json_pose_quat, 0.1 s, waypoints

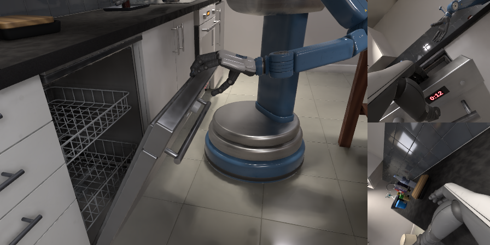R 680 -4 1057, 21 97 -14, 91 -24 -35, 136, tips 21 -15 175, 30 148 177, 6 149 178, -18 150 173, -40 147 146. L 472 377 707, 62 -37 -69, -58 36 -73, 88, tips 21 -13 177, 30 -122 178, 6 -123 178, -18 -125 173, -39 -124 155. Camera 838 1301 1049, -25 -85 -46, -95 30 -5
{"right": {"position": [0.680, -0.004, 1.057], "rotation": [0.497, -0.661, -0.364, -0.429], "gripper": 0.136, "thumb": [0.021, -0.015, 0.175], "index": [0.030, 0.148, 0.177], "middle": [0.006, 0.149, 0.178], "ring": [-0.018, 0.150, 0.173], "little": [-0.040, 0.147, 0.146]}, "left": {"position": [0.472, 0.377, 0.707], "rotation": [0.197, -0.450, 0.801, -0.344], "gripper": 0.088, "thumb": [0.021, -0.013, 0.177], "index": [0.030, -0.122, 0.178], "middle": [0.006, -0.123, 0.178], "ring": [-0.018, -0.125, 0.173], "little": [-0.039, -0.124, 0.155]}}

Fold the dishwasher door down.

{"right": {"rotation": [0.497, -0.661, -0.363, -0.430]}, "left": {"position": [0.445, 0.393, 0.688], "rotation": [0.199, -0.465, 0.794, -0.338], "gripper": 0.087, "thumb": [0.021, -0.012, 0.177], "index": [0.030, -0.121, 0.178], "middle": [0.006, -0.122, 0.178], "ring": [-0.018, -0.121, 0.173], "little": [-0.039, -0.125, 0.155]}}
